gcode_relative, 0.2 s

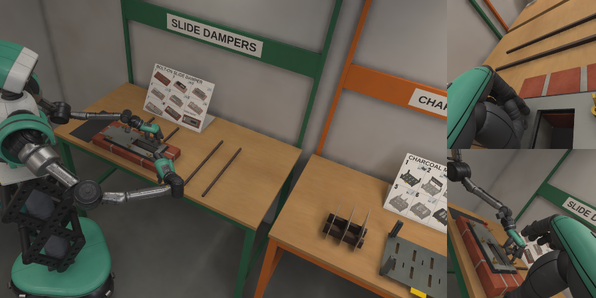R 474 -302 238, -1 65 -76, 0 76 65, 96, tips 15 -8 124, 21 102 125, 4 103 125, -13 103 121, -27 98 105. L 602 47 74, 25 -23 -94, -85 41 -33, 0, tips 21 -44 80, 16 -53 126, 6 -44 75, -10 -40 66, -22 -39 59. Base. Camera 121 -1429 1397, 39 65 -66, 89 -46 8

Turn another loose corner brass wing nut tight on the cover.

T1 G91 G1 X0.0 Y0.0 Z0.0 A0.0 B0.0 C0.0 S96.0
T2 G91 G1 X14.5 Y11.5 Z-0.5
T2 M100 (index) -0.2 0.6 -1.2
